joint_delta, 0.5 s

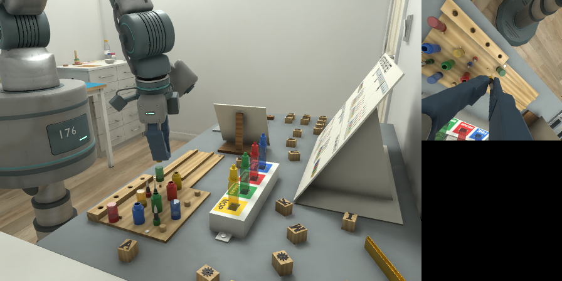R joints 15 45 101 13 42 -50, 556 -103 86, -7 17 -98, -42 89 18, 7. Torso joints 251. Base. Camera 915 -613 336, -40 85 -34, 91 42 -2

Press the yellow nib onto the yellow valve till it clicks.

R481577242405692240497 B500500500
